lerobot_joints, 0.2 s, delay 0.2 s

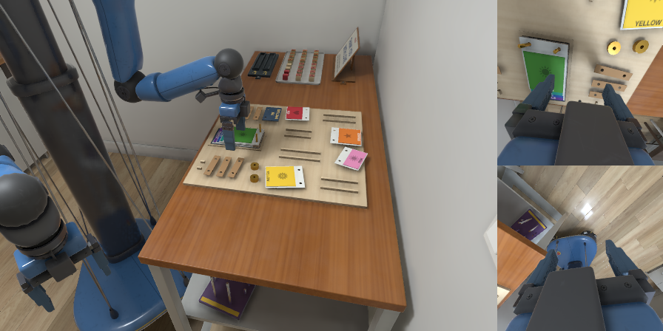R joints -7 9 105 0 -114 7, 474 -166 90, 0 0 -100, 0 -100 0, 94. L joints 34 -14 126 0 -112 0, 294 359 76, 0 1 -100, 56 -83 -1, 94. Torso joints 730. Base. Camera 940 -117 626, -60 48 -64, 66 75 -5
{"right_j1.pos": -7.2, "right_j2.pos": 8.7, "right_j3.pos": 104.8, "right_j4.pos": 0.0, "right_j5.pos": -113.5, "right_j6.pos": 7.2, "right_grip.pos": 100, "left_j1.pos": 33.6, "left_j2.pos": -13.8, "left_j3.pos": 126.2, "left_j4.pos": -0.4, "left_j5.pos": -112.3, "left_j6.pos": 0.0, "left_grip.pos": 100, "t1.pos": 729.9, "forward.pos": 0.0, "left.pos": 0.0, "turn_left.pos": 0.0}

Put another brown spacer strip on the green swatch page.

{"right_j1.pos": -7.2, "right_j2.pos": 8.7, "right_j3.pos": 104.8, "right_j4.pos": 0.0, "right_j5.pos": -113.5, "right_j6.pos": 7.2, "right_grip.pos": 100, "left_j1.pos": 16.5, "left_j2.pos": -20.0, "left_j3.pos": 127.9, "left_j4.pos": 0.2, "left_j5.pos": -108.0, "left_j6.pos": 15.6, "left_grip.pos": 100, "t1.pos": 729.9, "forward.pos": -0.1, "left.pos": 0.0, "turn_left.pos": 0.0}
